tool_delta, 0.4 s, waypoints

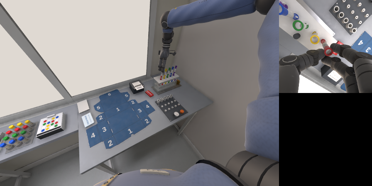R 197 434 727, -2 99 -14, -39 -14 -91, 0, tips 0 -11 174, 15 20 179, -15 1 173. Base. Camera 667, 0 71 71, 100 0 0

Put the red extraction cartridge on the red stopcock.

R500504489500500500523t500489502i500506500m500521505 B500500500
